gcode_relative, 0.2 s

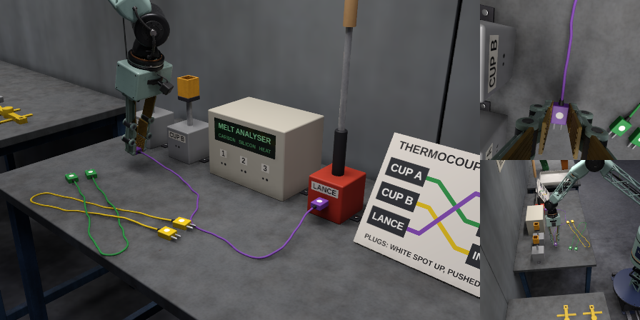R 620 -558 66, 14 22 -97, -85 52 0, 25. Base. Camera -662 -993 585, 91 11 -39, 11 -99 0

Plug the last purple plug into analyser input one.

G91 G1 X-9.3 Y-17.1 Z14.6 A0.4 B0.1 C-7.4 S0.0
